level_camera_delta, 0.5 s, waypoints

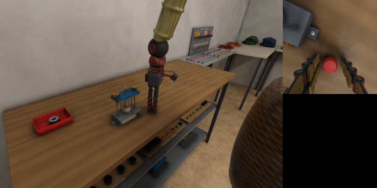R 68 384 575, 0 100 0, 34 0 94, 48. Camera 409, 1 49 87, 100 -1 0

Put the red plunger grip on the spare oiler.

R501499499500500500472
